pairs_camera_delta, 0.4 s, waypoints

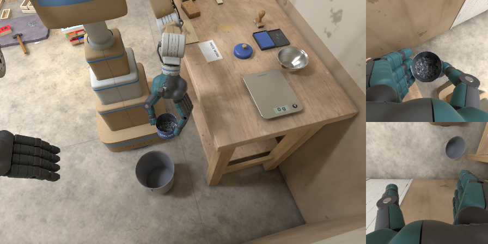R -475 140 647, 2 48 88, 97 -23 11, 156, tips 0 -96 181, 43 93 184, 14 93 184, -14 93 184, -43 93 184. L -59 -2 811, -11 89 44, -98 -18 12, 72, tips 0 49 180, 43 -48 184, 14 -49 184, -14 -49 184, -43 -48 184. Camera 1592, -2 -48 -88

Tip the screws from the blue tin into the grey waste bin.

R: position x=+0 y=+0 z=+0 rotation rx=+0.0 ry=+0.1 rz=+0.0 | L: position x=-64 y=+34 z=+71 rotation rx=+0.4 ry=+7.5 rz=+14.1 grip=-14 thumb thumb_x=+0 thumb_y=-21 thumb_z=-4 index index_x=+0 index_y=+10 index_z=-1 middle middle_x=+0 middle_y=+11 middle_z=-1 ring ring_x=+0 ring_y=+11 ring_z=-1 little little_x=+0 little_y=+10 little_z=-1
